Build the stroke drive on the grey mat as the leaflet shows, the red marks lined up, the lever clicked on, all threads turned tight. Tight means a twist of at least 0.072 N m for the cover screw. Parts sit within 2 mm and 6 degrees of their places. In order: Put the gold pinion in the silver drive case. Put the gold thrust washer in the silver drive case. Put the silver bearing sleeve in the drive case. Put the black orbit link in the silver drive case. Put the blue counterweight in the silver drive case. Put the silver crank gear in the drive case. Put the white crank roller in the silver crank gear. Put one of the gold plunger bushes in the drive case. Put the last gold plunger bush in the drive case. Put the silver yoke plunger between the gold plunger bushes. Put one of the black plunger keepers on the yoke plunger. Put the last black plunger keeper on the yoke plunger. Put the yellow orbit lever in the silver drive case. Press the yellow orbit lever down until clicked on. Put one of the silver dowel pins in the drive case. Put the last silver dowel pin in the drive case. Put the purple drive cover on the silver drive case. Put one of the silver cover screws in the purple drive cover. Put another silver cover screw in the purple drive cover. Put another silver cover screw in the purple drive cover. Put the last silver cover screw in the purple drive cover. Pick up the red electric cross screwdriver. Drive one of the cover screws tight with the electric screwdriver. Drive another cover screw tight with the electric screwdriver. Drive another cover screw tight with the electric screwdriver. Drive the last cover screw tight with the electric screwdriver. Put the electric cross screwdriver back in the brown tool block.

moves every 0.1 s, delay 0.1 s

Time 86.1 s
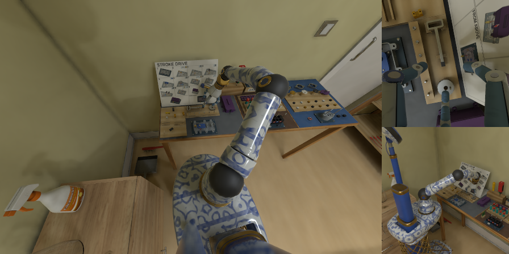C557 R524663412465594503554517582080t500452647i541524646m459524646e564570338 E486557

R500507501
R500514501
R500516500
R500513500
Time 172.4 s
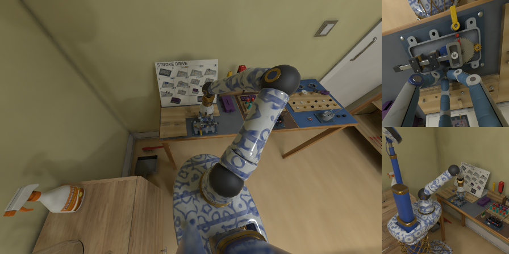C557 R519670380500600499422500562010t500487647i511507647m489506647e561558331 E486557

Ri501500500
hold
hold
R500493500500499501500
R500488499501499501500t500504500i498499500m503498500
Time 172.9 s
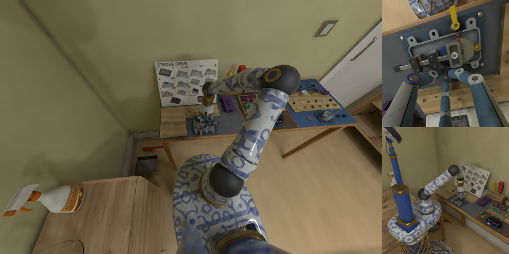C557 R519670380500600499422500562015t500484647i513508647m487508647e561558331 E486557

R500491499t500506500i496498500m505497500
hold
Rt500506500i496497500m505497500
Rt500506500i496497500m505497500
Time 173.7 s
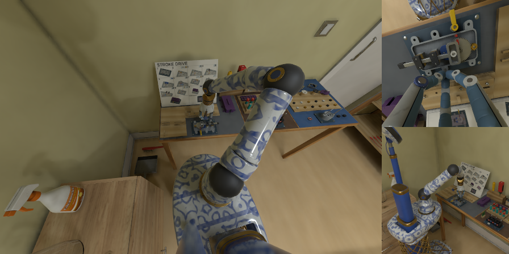C557 R518667380499600500421499562000t500493648i508504648m493504648e561556329 E486557

R500503500
R500502501i495497498m506496498
R500503500m506496497
R500504500t500505497
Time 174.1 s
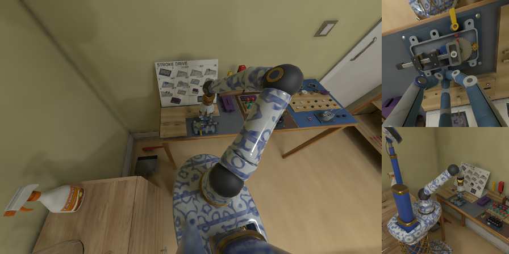C557 R518668380499600500421499562000t500494648i507505648m494503648e561557330 E486557

R500505500t500505498i495497497
R500505500i497498498m504496498
R501505500
R501506500m503496498
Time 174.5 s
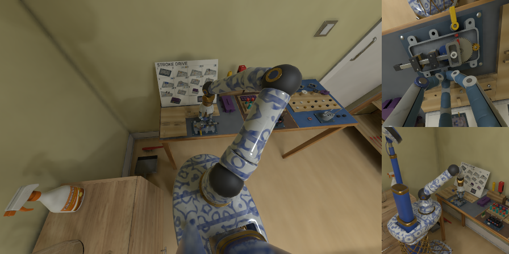C557 R518670380499600500421499562000t500496647i506504647m496504647e561557330 E486557

R500507500
R500508499i496498498
R500509499e503507504
R500510500
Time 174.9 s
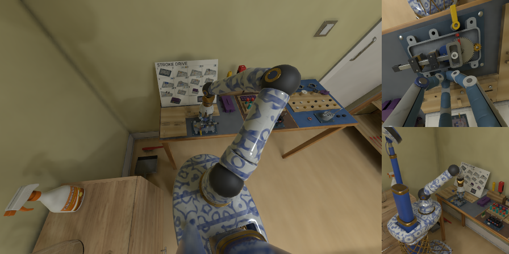C557 R518671381499600501421499562000t500496647i506504647m496503647e561558331 E486557

hold
hold
R500504500
R500500499t500502499i497498499m503498499
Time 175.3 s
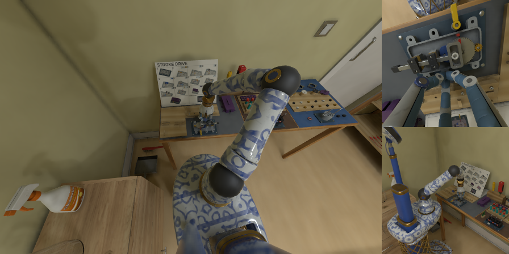C557 R518671381499600501421499562000t500496647i506504647m496503647e562559332 E486557

R500498499t500501500i499499500m501499500
R500496500t500500499i500500499m500500499
R500494500t500497499i502501499m498501499
R500493500t500492499i506503499m494503499
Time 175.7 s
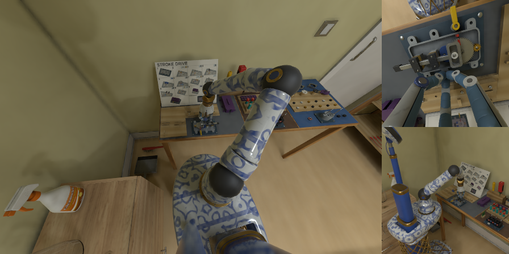C557 R519670380499600500421499562000t500494647i507505648m494504648e562558330 E486557

Rt500491499i506503499m493503499
Ri505502500
Rt500496500
R500499500i501500500
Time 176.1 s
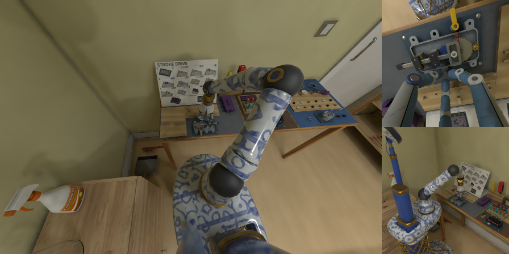C557 R519668380499600500421499562014t500485646i513508647m488507646e562557330 E486557

hold
R500500500
R500499500
R502490503
R507482507500503500500
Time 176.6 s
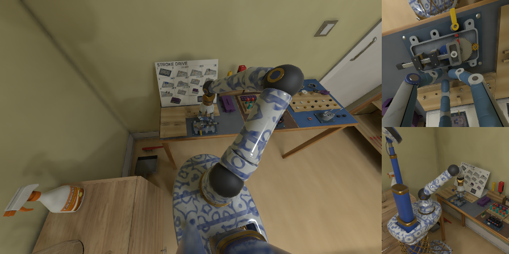C557 R519668380499600500421499562015t500484646i513508646m487508646e562557330 E486557

R518486518500514500500
R528494529499525500500
R532500533499530500500e505513509
R531503531500530500500e504515511
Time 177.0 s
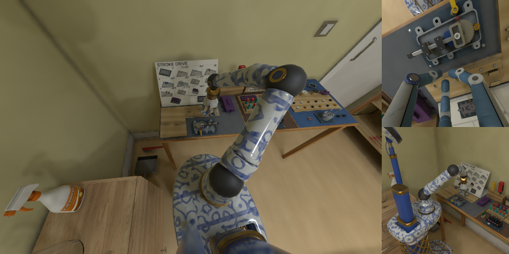C557 R526663388499600500435499576015t500484646i513508646m487508646e563557329 E486557

R523508523500521499500e502513510
R514511515500511499500
R507508507501505499500
hold
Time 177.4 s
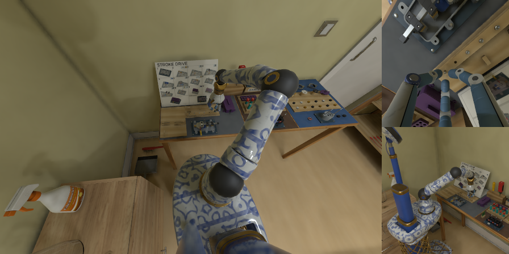C557 R536666399499600499463501593015t500484646i513508646m487508646e564563333 E486557

hold
hold
R499506500
R499511500
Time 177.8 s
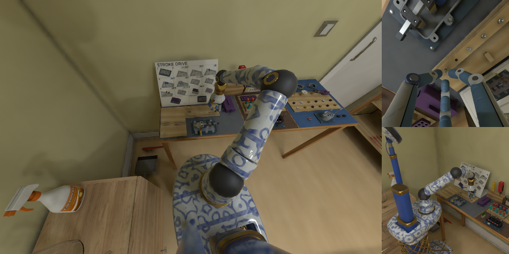C557 R537666399500600500465500594015t500484646i513508646m487508646e564563334 E486557

R499512500
R499510500
R500506500
Rt500503500i498499500m502499500
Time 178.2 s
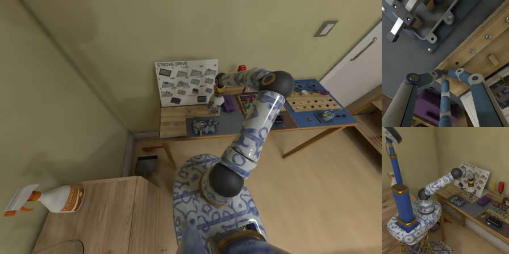C557 R536671399500600500465500594015t500484646i513508646m487508646e564566335 E486557

R500501500t500505500i496498500m504498500
hold
Rt500505500i496497500m504498500
Rt500505500i496497500m504497500
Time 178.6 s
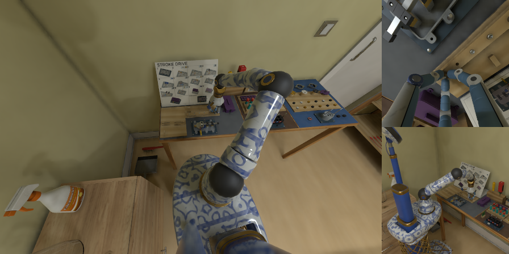C557 R536672399500600500465500594009t500488647i511506647m489506647e564566336 E486557

Rt500505500i496497500m504497500
Rt500499500i495497500m500499500
R500500500t500503498i496498497m504497497
R500500500t500504497m505497496
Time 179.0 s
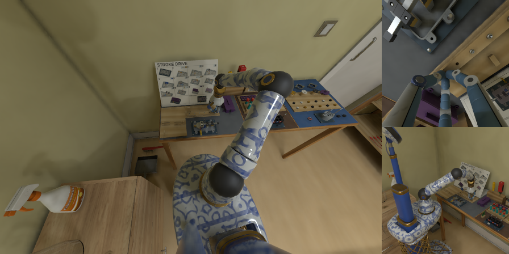C557 R536672400500600500465500594003t500491648i508504648m491505648e564566336 E486557

R500496500
R500492500m505498498
R500490500m504497498
R500489500
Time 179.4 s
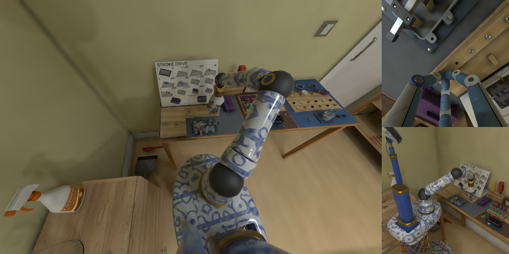C557 R536670399500600500465500594003t500491646i508504646m492505646e564565335 E486557

R499485497
R497480493500501500500
R493479482
R488482469500502501500e499476478
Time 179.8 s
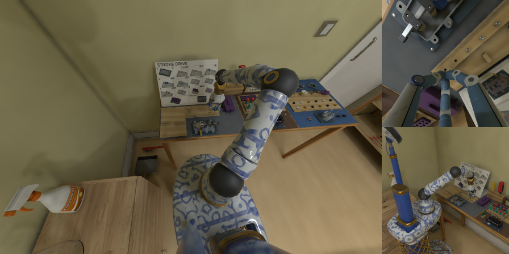C557 R536664398500600500465500594003t500491646i508504646m491505647e563561332 E486557

R483488456499503501500e497473474
R479495447499503500500e492472473
R477500444499503500500
R479502446
